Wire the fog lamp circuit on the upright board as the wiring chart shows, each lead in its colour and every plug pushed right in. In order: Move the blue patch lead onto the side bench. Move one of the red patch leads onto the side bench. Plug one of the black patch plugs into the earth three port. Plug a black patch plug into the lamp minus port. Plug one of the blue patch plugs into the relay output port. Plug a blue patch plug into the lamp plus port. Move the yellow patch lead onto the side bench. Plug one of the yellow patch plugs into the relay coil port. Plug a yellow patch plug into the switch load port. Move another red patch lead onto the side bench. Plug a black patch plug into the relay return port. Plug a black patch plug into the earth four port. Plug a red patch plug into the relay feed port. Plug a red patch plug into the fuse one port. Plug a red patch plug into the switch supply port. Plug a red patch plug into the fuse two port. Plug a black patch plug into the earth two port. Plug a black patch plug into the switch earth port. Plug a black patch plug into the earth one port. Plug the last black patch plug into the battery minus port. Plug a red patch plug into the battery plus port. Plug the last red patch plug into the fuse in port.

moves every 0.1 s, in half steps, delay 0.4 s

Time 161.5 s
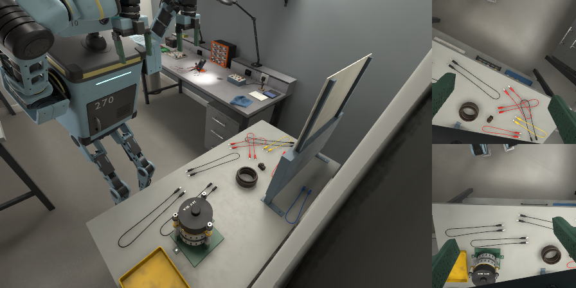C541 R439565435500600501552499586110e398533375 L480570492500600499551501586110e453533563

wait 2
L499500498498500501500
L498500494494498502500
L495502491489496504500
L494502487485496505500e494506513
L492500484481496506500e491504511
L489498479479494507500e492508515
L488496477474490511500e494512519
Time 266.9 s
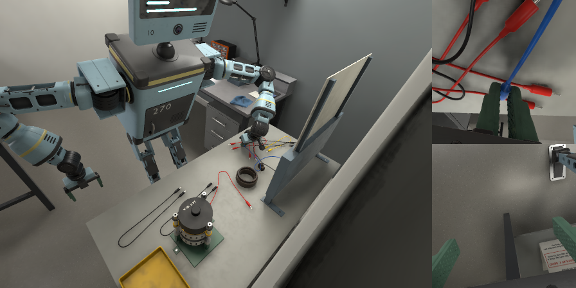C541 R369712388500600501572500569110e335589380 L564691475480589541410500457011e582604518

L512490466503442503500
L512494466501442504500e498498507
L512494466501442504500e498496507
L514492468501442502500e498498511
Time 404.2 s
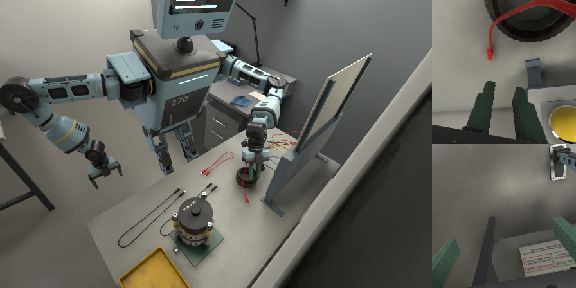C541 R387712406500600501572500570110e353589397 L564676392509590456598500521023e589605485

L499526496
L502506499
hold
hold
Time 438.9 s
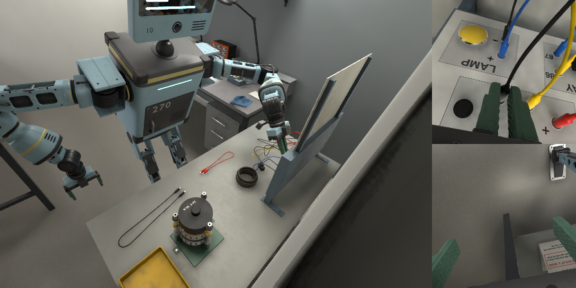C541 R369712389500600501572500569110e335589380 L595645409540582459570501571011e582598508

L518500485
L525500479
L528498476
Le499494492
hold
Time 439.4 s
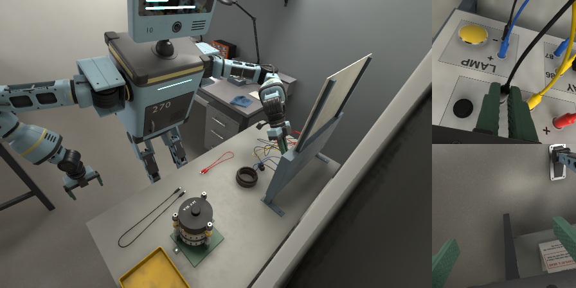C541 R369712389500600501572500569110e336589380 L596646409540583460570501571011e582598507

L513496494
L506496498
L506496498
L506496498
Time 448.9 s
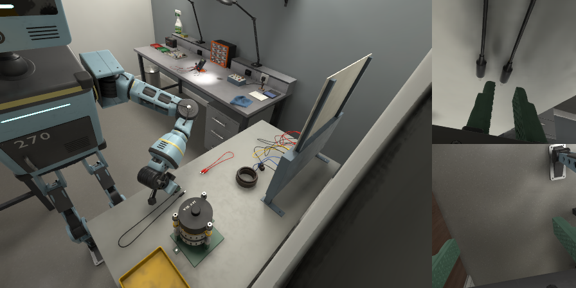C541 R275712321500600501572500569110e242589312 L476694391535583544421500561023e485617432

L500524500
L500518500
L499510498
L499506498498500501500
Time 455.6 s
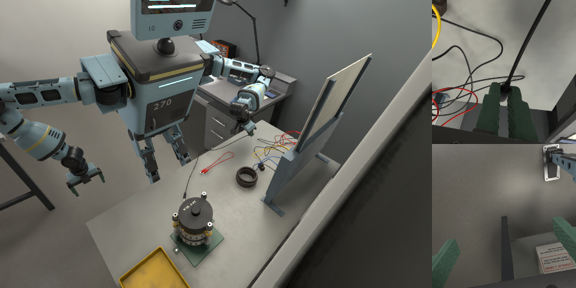C541 R371712395500600501571500570110e336589385 L570666467547584528449500586011e581603516

B503526500
B502524500
B502522500
B502520501
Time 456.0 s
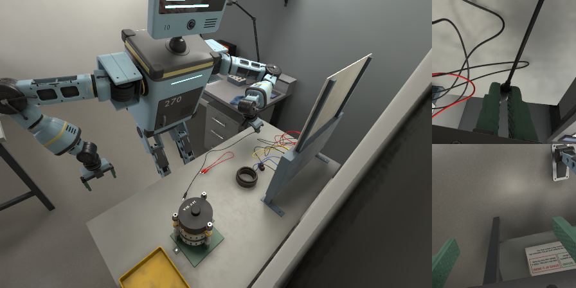C541 R381712403500600501571500570110e346589393 L581666476547583528449500586011e592603524

B502518501
B502516500
B502514500
B501511500
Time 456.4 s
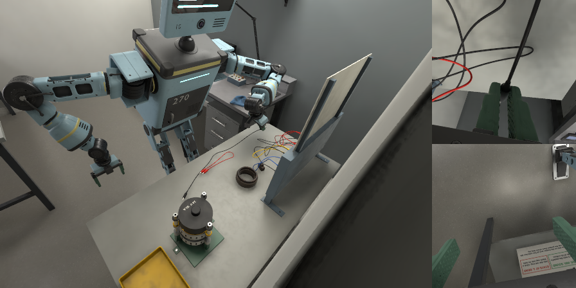C541 R389712410500600501571500570110e355589400 L589666482547584528449500586011e600603531

B501509500
B501507500
B501505500
hold
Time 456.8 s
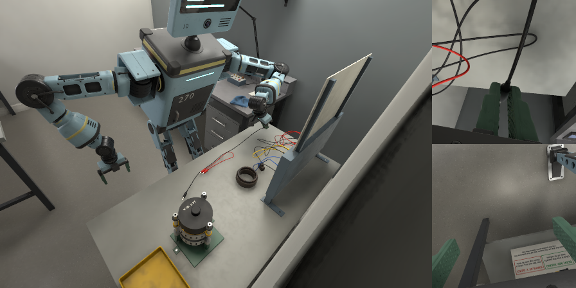C541 R395712414500600501571500570110e361589405 L594666486547584528449500586011e606603536

hold
hold
hold
L525500523495516510500
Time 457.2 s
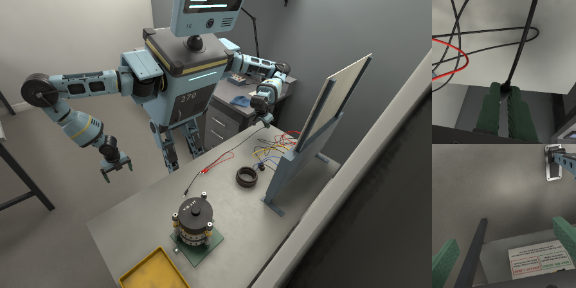C541 R397712416500600501571500570110e363589406 L596666488547584528449500586011e608603538

L551498546490534520500
L565498560487544525500
L569498561489550525500
L575500553493552522500
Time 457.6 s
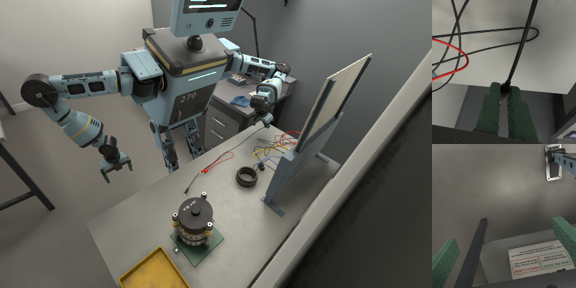C541 R396712415500600501571500570110e363589406 L597666488547584527450500587011e608603538

L579504539498554518500
L583508514499556509500
L588512491500558500500
L587516471499556492500
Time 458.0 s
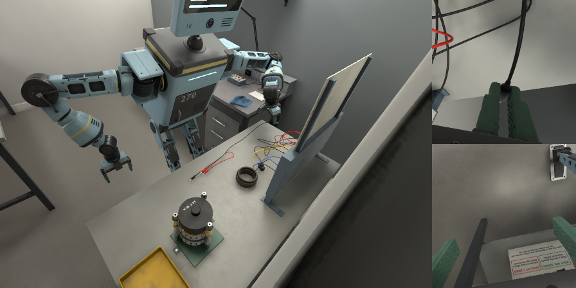C541 R397712416500600501571500570110e363589407 L611666501536593507481500598011e602598568

L586516454497556484500
L583514446490554478500e514500474
L579514446487550475500
L576518445485546474500
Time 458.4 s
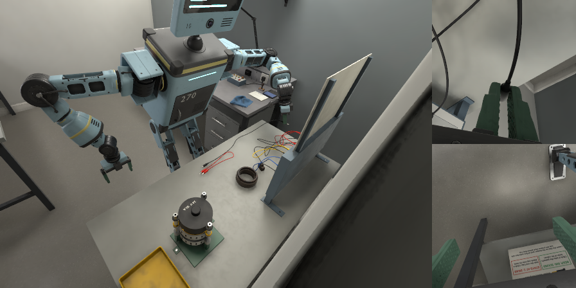C541 R397712415500600501571500570110e363589407 L629668502529595493523500597011e597596580

L572526446483542476500
L563522449488528483500
L548514454493512492500
L526506470
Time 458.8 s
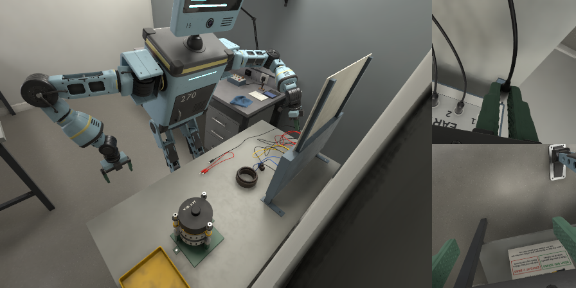C541 R397712416500600501571500570110e363589406 L647672491537589473558500581011e599597575

L507502489500502500500
hold
hold
L509502484
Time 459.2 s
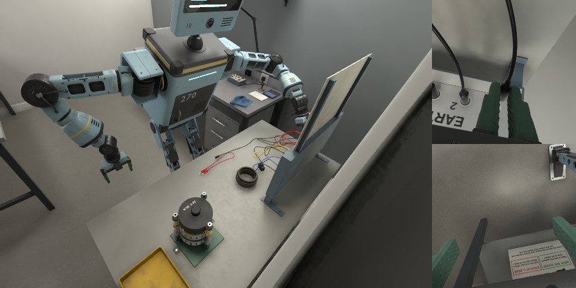C541 R397712415500600501571500570110e363589406 L659676481539583460571500570011e603600567

L520502472503500501500
L519502477
L513500487e506496481
L508500493e504494488
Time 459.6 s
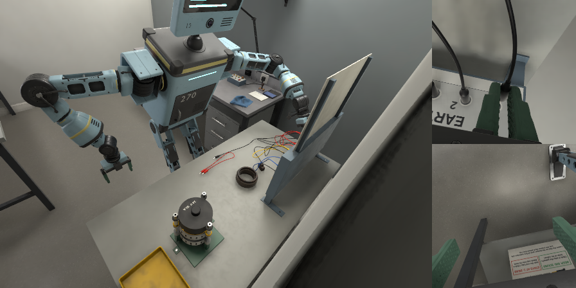C541 R397712416500600501571500570110e363589406 L660676481539583460572500570011e603601565

L508500491
L506500494
L503500497
hold
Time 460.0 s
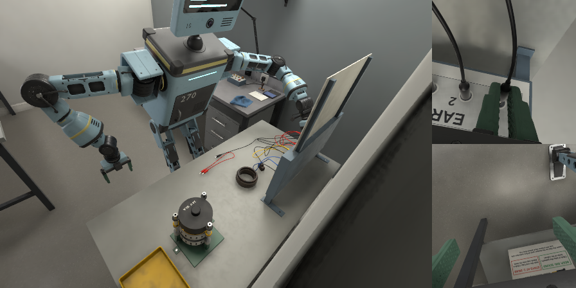C541 R397712415500600501571500570110e363589406 L663676476538583461572500570011e605601560

hold
L508500491
L514500485
L519500481
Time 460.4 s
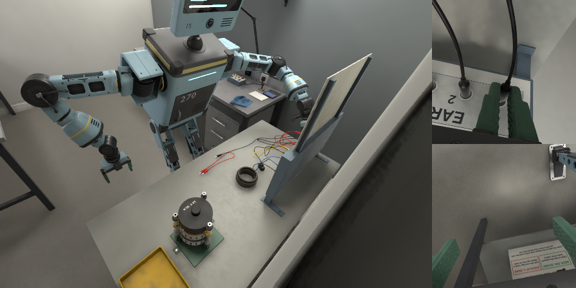C541 R396712415500600501571500570110e363589407 L664676476538584461572500570011e606601558

L519500481
L517500482
L511500488
L506500494
L500500500
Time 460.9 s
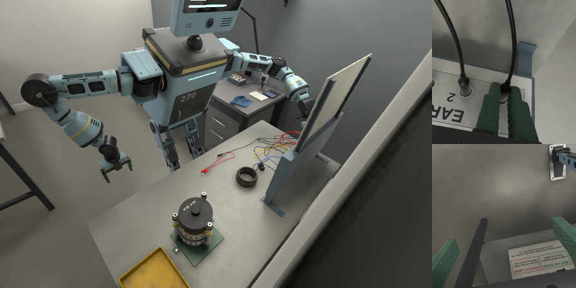C541 R396712416500600501571500570110e363589406 L665676474538584461572500570011e606601556

L500500500
L499500498497500499500
hold
hold
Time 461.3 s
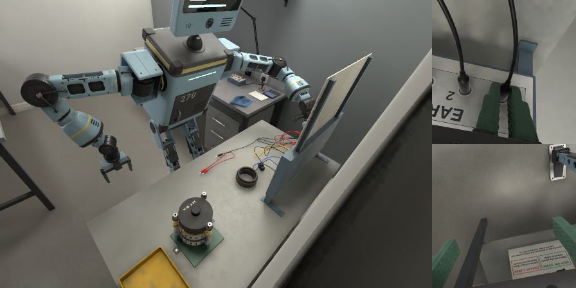C541 R396712416500600501571500570110e363589407 L666676474537584462572500570011e607601555

L499500498500500500510
L500500500500500500506
L500500500
hold
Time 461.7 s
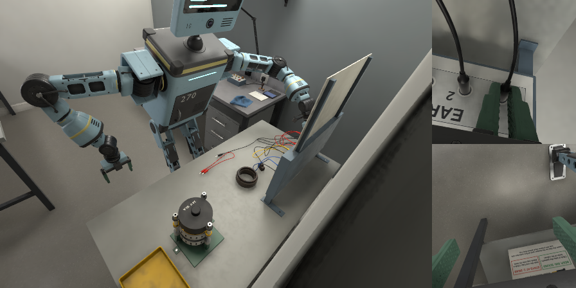C541 R397712415500600501571500570110e363589407 L666677474538584461572500570011e606601556

L497494503
L474466511500506500500
L447432518500512500505
L422418514500522500500
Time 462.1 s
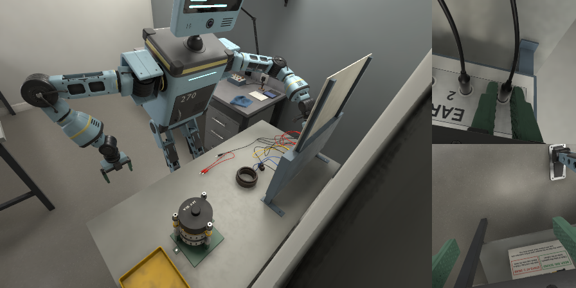C541 R396712415500600501571500570110e363589407 L666676473538584461572500570017e606601556

L403416501500530500500
L396418491500536500500
L394424485500540500500
L384450482500544500500
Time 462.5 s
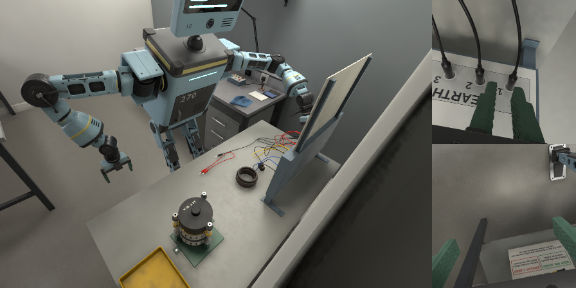C541 R397712415500600501571500570110e363589406 L658667476536583458576500565022e605599562

L375482479500546500500e491488518
L372516478501548502500e496496508
L372538478501548502500
L372552478500548500500
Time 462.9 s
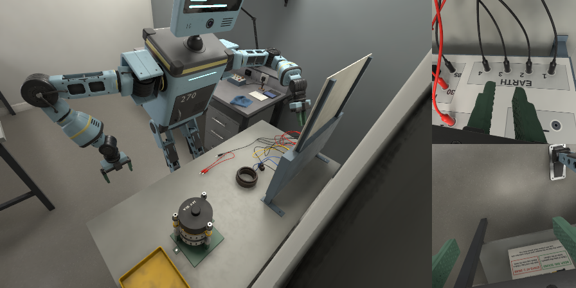C541 R397712415500600501571500570110e363589407 L636650474524583450591499542022e600594574

L374552477498548501500
L377552478498546501500
L377552480500546500500
L377552480500546500500e523514442
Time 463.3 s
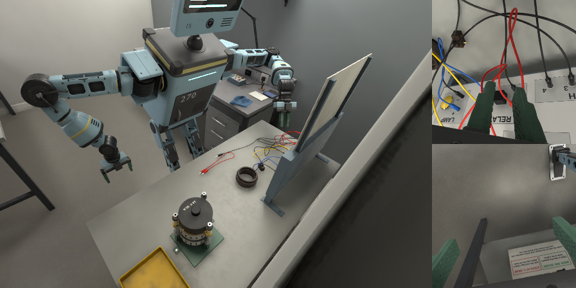C541 R397712415500600501571500570110e363589406 L609654469505583445600499509022e599594576

L377552478501546502500e524522433
L377550480500546500500e521530425
L377552480500546500500e517536414
L379550480500546500500e513538403
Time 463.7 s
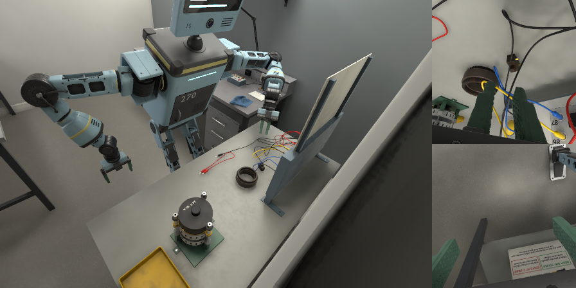C541 R397712415500600501571500570110e363589406 L582666465486583446596499474022e602598569

L381550479501546502500
L386550482500544500500
L397550484500538500500
L427554489500526500500
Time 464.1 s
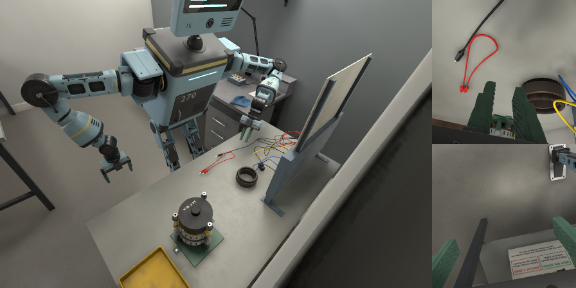C541 R397712416500600501571500570110e363589406 L555677461468583454581500442022e607604553

L458552493500516500500
L482532498
hold
hold
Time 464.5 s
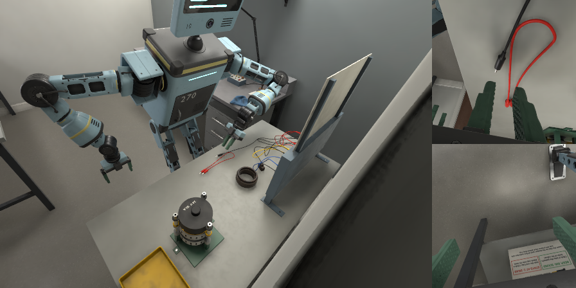C541 R397712415500600501571500570110e363589407 L532688457455583466560500420022e606614531

hold
hold
hold
hold
hold
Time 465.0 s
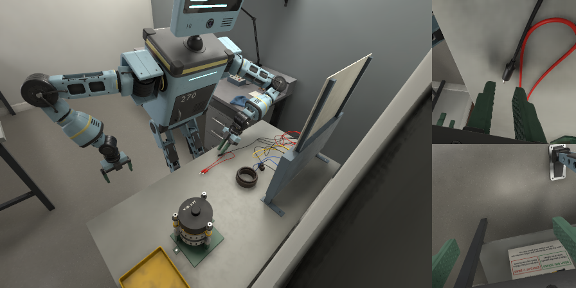C541 R397712415500600501571500570110e363589407 L528693456454583468556500417022e604619525

hold
L504510501500504500500
L506522500500506500500e501496489
L504526499500504500500
L500524500
L501518502
L501512502
hold
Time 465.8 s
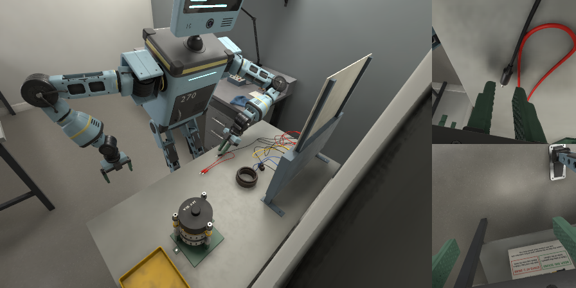C541 R397712415500600501571500570110e363589407 L529696456453583469554500416022e604619524

hold
L500502500500500500478
hold
hold
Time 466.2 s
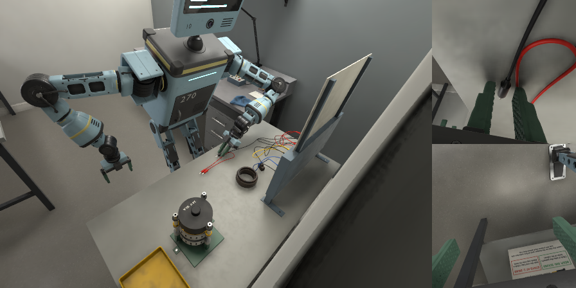C541 R397712415500600501571500570110e363589407 L529700456453583470554500416022e603621523

hold
hold
hold
L505462503503490497500
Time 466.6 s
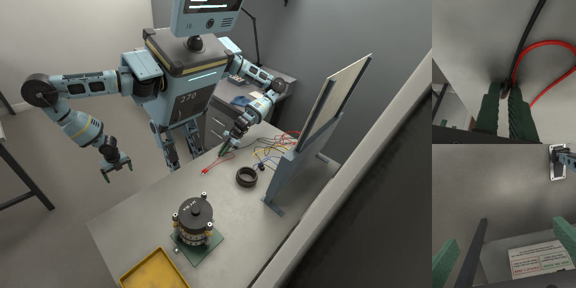C541 R396712415500600501571500570110e363589407 L529700456452583470554500416011e603621523

L515426506504476494500
L530416507508462491500
L542426511513452489500
L558432514519448487500
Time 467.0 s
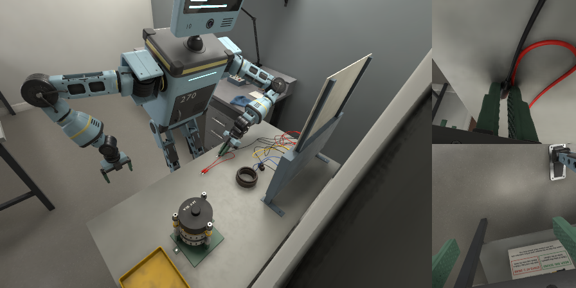C541 R397712415500600501571500570110e363589407 L529699456453583470555500416011e603621523

L572438518521448487500e511452521
L589452520520448489500e512450536
L605462524515446493500e507458559
L617466528508446497500e502464586
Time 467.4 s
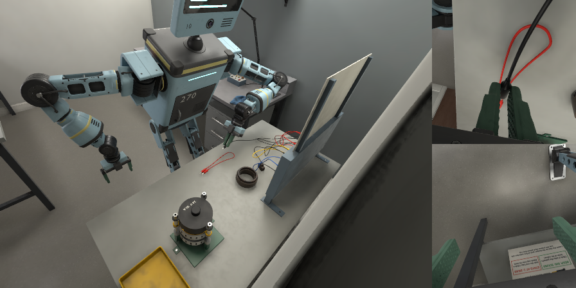C541 R397712416500600501571500570110e363589407 L537682458470588464577500437011e606616531

L624464530500448500500e493464599
L627464531494452500500
L627464531492454501500
L628464529489456499500
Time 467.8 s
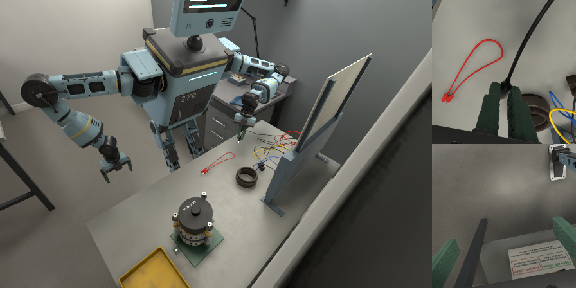C541 R397712415500600501571500570110e363589406 L557671463490594467596500472011e608606540

L628464529489458498500
L629464530490460497500
L629464530490462497500
L629464530490462497500
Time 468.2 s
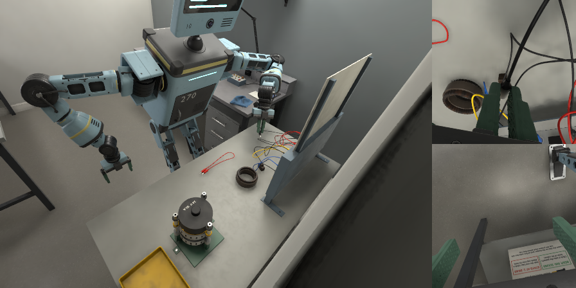C541 R397712415500600501571500570110e363589407 L585663470503592462600501508011e605599562

L629468532490464495500
L631476532491464492500
L631484532491464492500e499492503
L627490525492468494500
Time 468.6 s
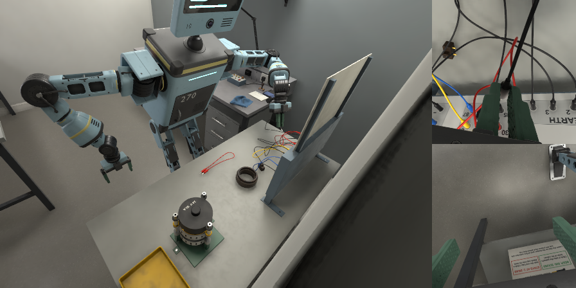C541 R397712415500600501571500570110e363589407 L612656476516589458593501537011e599596575

L620492517494472494500
L595496495496482495500
L566498476497490497500
L533500478
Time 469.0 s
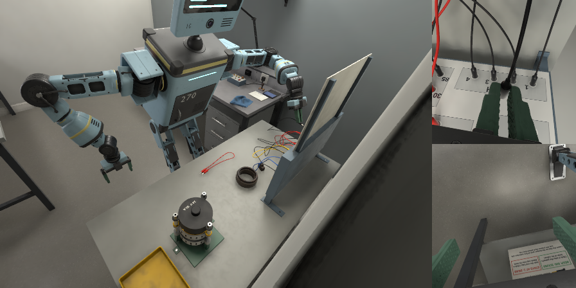C541 R397712415500600501571500570110e363589407 L641651483531585458579500561011e598595579

hold
hold
hold
hold
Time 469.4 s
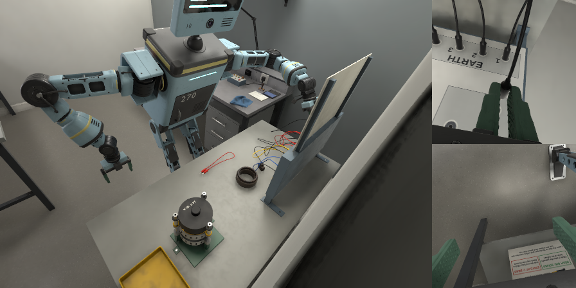C541 R397712415500600501571500570110e363589406 L659650481538583460572501570011e601595572

hold
hold
L499500498
hold
hold
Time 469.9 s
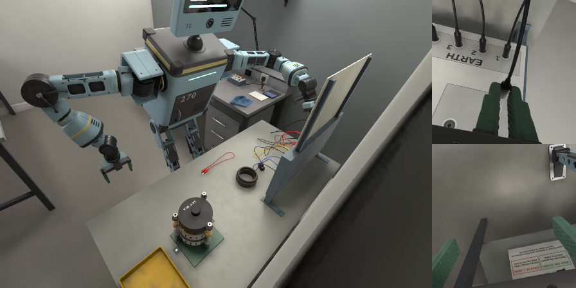C541 R397712415500600501571500570110e363589406 L659650481539583460572501570011e602596571

hold
L511496488
L521492474
L521494474
L514498485
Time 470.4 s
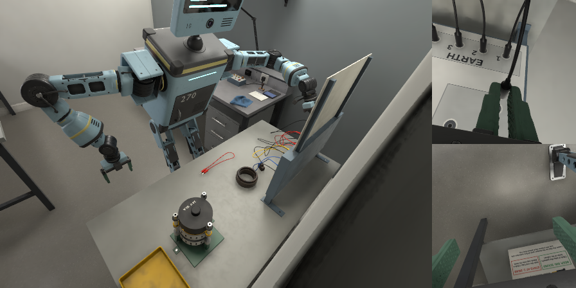C541 R397712415500600501571500570110e363589406 L659650481538583460572501570011e602596571

L510500492
L508500493
hold
hold
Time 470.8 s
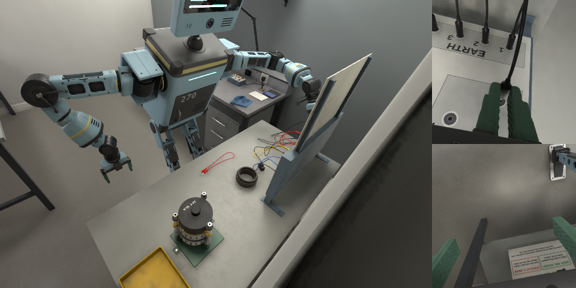C541 R397712415500600501571500570110e363589406 L663649476538583460572501570011e604596566

hold
L508500491
L514500485e506494481
L519500481
L519500481
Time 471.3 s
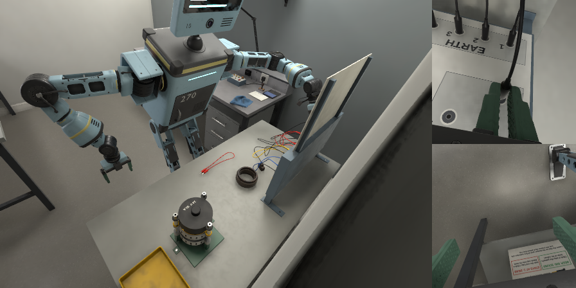C541 R396712415500600501571500570110e363589406 L664649476538583460572501570011e604596564

L517498482
L514498487
L506498494
L497500503
